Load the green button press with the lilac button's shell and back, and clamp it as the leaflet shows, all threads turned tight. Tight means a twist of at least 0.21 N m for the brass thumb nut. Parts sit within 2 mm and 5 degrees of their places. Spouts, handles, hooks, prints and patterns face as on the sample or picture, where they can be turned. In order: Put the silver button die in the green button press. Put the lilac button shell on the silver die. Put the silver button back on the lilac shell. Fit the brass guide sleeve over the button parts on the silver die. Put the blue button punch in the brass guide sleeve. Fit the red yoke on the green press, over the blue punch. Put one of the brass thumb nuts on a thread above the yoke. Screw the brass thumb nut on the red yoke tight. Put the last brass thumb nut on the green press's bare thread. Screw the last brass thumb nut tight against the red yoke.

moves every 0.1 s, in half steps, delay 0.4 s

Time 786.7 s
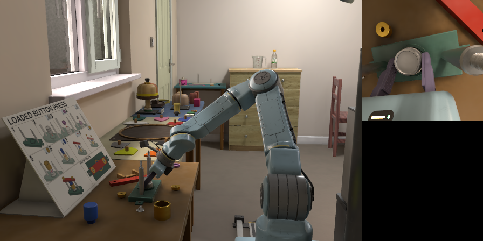C511 R467616560437577508513501599044e569534558

hold
R501500503
R501500503501500498510
R501500503500500500508
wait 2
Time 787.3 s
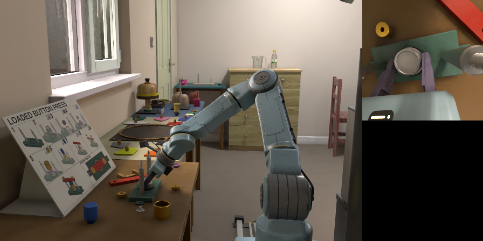C511 R467616560437577508513500599044e569534557

hold
hold
R499490504
R501476504
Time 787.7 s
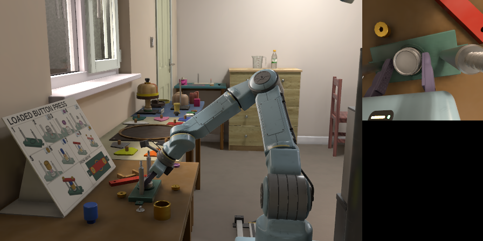C511 R467616560437577508513500599053e569534557

R501466503
R506462502
R532470511501504498500
R560480522501512498491
R576494545500520500500
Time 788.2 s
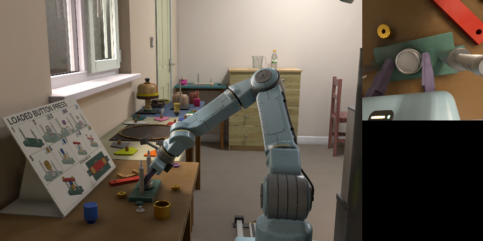C511 R467612561437577508513500599053e570532556

R577504566500524500500
R572508581500528500500e547504491
R562508591500530500500
R554510596501530498500
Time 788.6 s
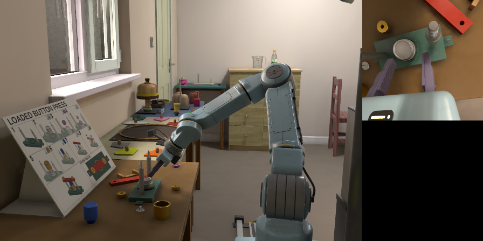C511 R478607567438577514521500598044e581528551

R548510601501530498500
R539510602501530498500
R533512604500530500500e497524522
R522512604500528500500e490532530
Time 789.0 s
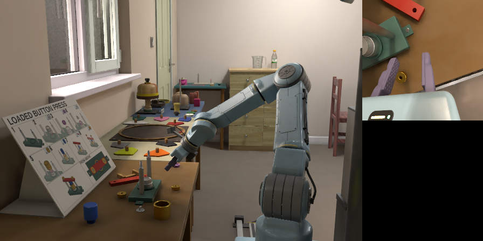C511 R492609586443578526542500591044e589529550

R515512606501528498500e478532533
R498512599501526498500
R485514588500522500500
R477514562500514500500
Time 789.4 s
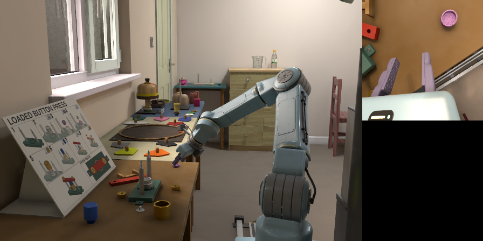C511 R499612609450578538561500580044e588534555

R477514537
R484508516502502501500
hold
hold
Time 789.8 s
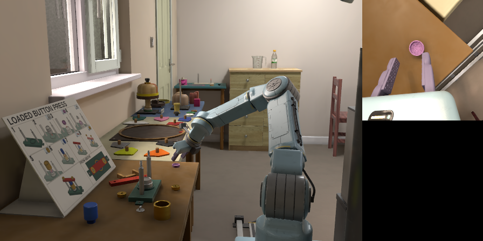C511 R498615627458579545572500569044e580541562

hold
R500512500
R500522500
R498524499
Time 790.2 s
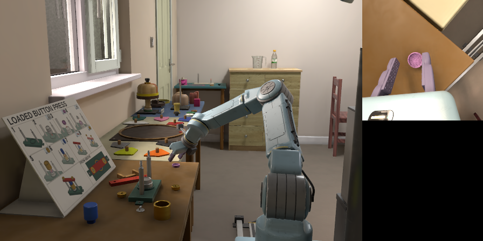C511 R496616629458578546573500568044e578543563

R497518497
R497510497
R498504499
hold
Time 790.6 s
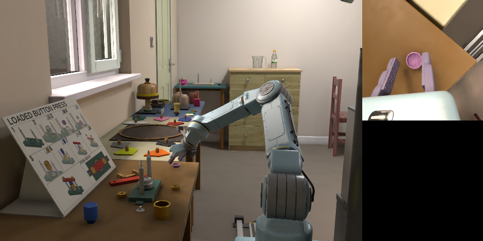C511 R496620629458578546573500568044e577544564

R500500500500500500485
hold
hold
hold
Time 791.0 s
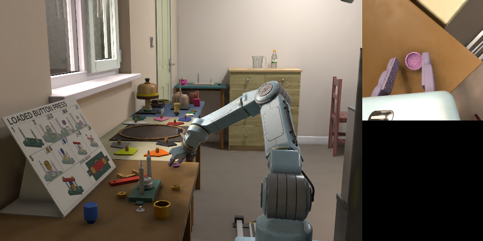C511 R495621629458578546573500568044e577544564

R500500500500500500495
hold
hold
R500492500
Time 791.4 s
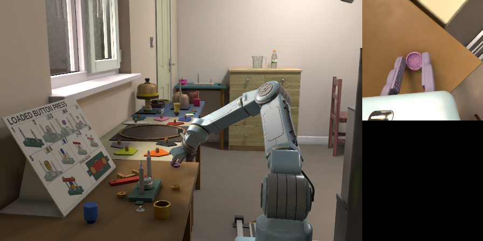C511 R495621629458578546573500568031e577544564

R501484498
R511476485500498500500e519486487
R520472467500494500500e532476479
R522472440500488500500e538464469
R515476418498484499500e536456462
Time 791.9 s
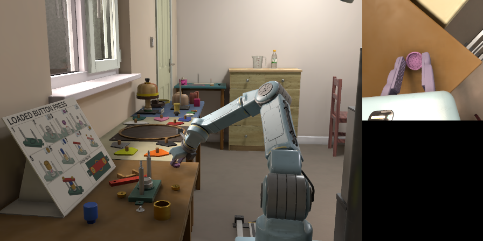C511 R495620629458578546573500568031e577543563

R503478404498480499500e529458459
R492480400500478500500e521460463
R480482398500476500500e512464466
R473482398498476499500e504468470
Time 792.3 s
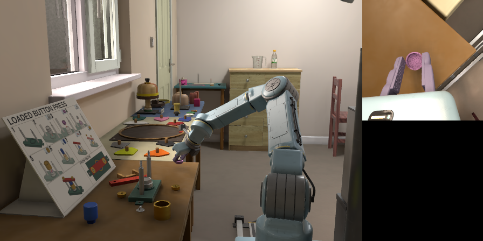C511 R499614619455578543568499573032e584536557

R466482402498476499500e498474476
R459482404500476500500e489478482
R450484405500474500500
R445486407498474499500
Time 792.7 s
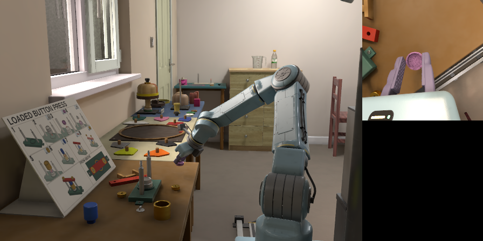C511 R497609597448578535555499583031e587527549

R440488414498476499500
R434492421500478500500
R428498438500480500500
R431504454500484500500e447512520
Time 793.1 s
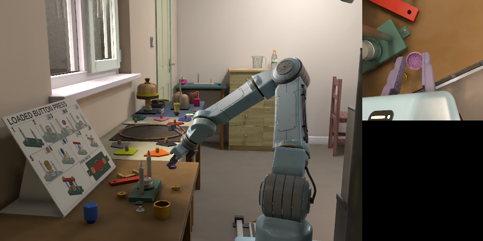C511 R488605576443578525539499592031e583523546

R446514473500490500500
R467520491
R485514499499498502500
R496504501
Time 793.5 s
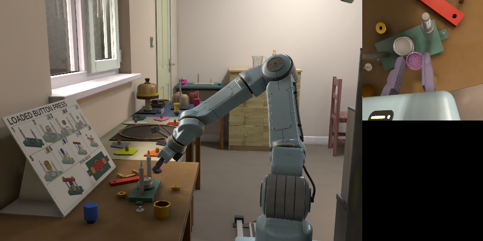C511 R473604561440579515524499597031e572523547

hold
hold
hold
R499502502
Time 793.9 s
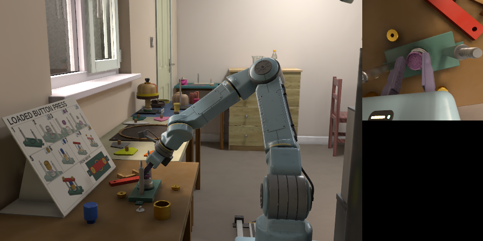C511 R467607558439578513521500598031e567524549

R499506502
R499508502
R502510501
R500510500
R500500500
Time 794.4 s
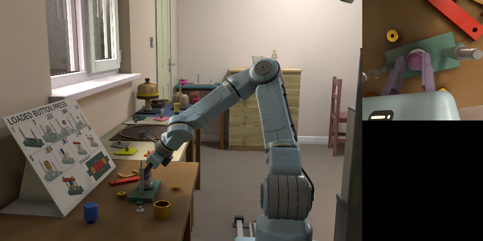C511 R467608559439578513521500598031e567525550

hold
hold
hold
hold
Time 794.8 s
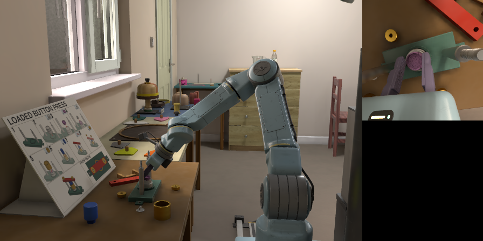C511 R467609559439578513521500598031e567525550

hold
hold
R501500498
R503500499500500500510
R502500501500500500507
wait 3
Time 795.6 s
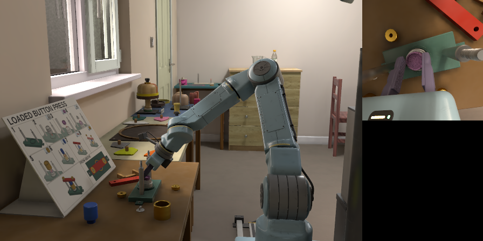C511 R467609558439578513521500598033e567525550

hold
R501488503
R505476504
R523476493501502498500
R541486478499504497480
R554498453499506497500e523458451
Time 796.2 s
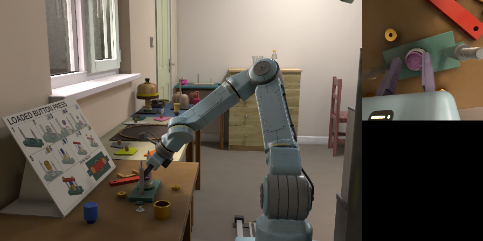C511 R467609559439578513521500598038e567524549

R555510432499510496500e511454442
R538518413498512493500e496470463
R516522410498514493500e479490489
R491524408497514495500e452500505
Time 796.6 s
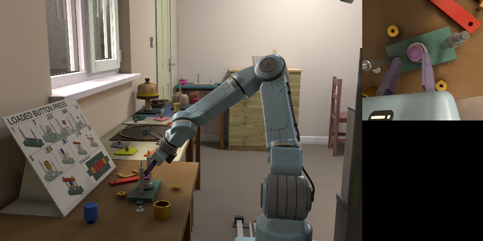C511 R474604556440579514523500597034e573518542

R471526410496514494500e425506510
R453526425496512494500e407512513
R443522443497510495500e403518512
R450520466499506497500
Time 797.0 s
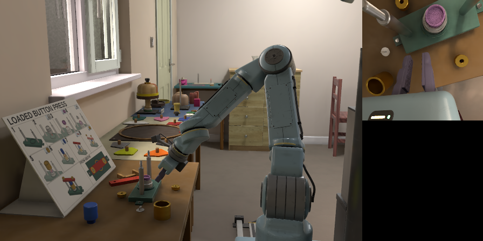C511 R480608538446582519531499595018e568515538

R463518483
R480510496500502500500
hold
hold
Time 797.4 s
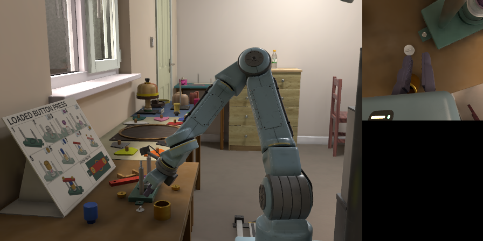C511 R470613522450584521539500592018e549518541

hold
hold
R498504499500496500500
R499510497500494500500
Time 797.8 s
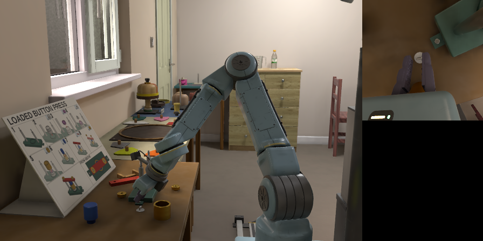C511 R466615521451584522540500591018e545519541

R499512497500494500500
R499510497500494500500
R499510497500494500500
R499512497500496500500
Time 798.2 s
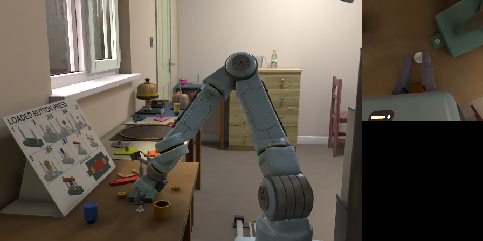C511 R466616521450584521538500592018e545520542

R499512497
R501512498
R501510498
R500508500
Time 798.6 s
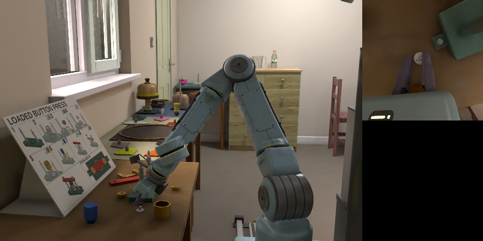C511 R466619521449584519535500594018e544522544

hold
R500500500
hold
R500500500500500500491
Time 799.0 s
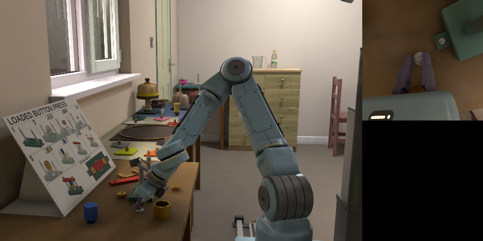C511 R466621520450584519535500594018e542524545

R500500500
hold
R500500500500498500496
hold
R500500500500500500500
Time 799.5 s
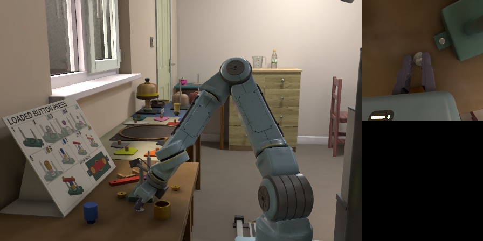C511 R466621520450584519535500594012e542524545

hold
hold
R500484500
R504468501e523476480
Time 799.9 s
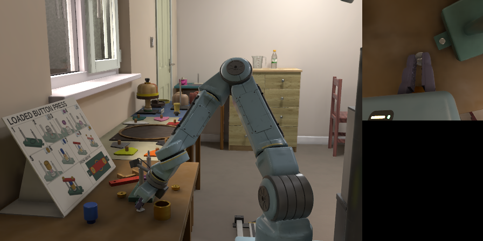C511 R466621520449584518534500594011e542524545

R521464507e544470477
R539466515500498500500e565468476
R554468535500492500500e586468476
R559470556500488500500e597470474
R545474568500488500500e582478477
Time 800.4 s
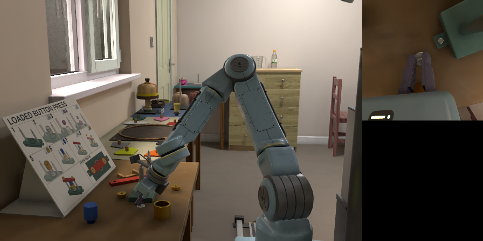C511 R468616521449584518534500594011e547519542

R523478569500488500500e556490485
R508482570499488497500e542508506
R495482572500488500500e538536543
R481484569500488500500e531554565
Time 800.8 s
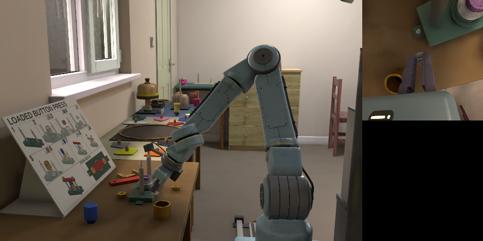C511 R479609532448584515527500596011e566513537

R464486564500488500500e512564570
R449490557500488500500e487560563
R449498540501492498500e471542543
R459504522e466522525
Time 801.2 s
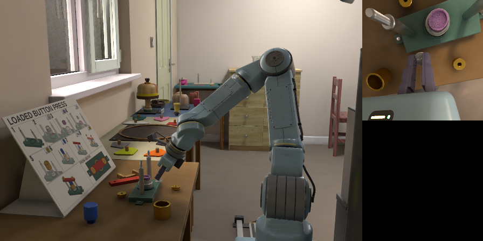C511 R478605547447584510519500598011e574520544

R474506508502498501500e478510509
hold
hold
hold
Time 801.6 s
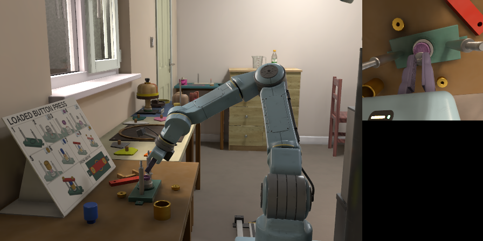C511 R468604556447585507513500599011e570529554

hold
R500504500
R500506500
R500510500
R502510501
